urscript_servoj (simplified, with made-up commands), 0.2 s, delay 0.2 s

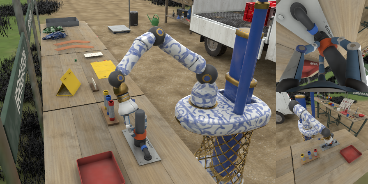R joints 30 51 55 93 -15 61 -96, 501 156 69, -24 39 -89, -44 77 46, 46, tips 0 -15 148, 34 18 146, -36 18 147. Torso joints 466. Base. Camera 766 1031 743, -27 -85 -46, -95 30 0
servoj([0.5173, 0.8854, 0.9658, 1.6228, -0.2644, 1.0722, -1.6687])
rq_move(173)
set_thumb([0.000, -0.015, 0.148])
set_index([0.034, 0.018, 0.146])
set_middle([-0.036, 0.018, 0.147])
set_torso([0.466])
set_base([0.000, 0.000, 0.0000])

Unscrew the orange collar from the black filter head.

servoj([0.1824, 1.1169, 0.9937, 1.1455, -0.5467, 1.6336, -2.3311])
rq_move(200)
set_thumb([0.000, -0.010, 0.147])
set_index([0.026, 0.017, 0.145])
set_middle([-0.031, 0.019, 0.146])
set_base([0.000, 0.000, -0.0002])
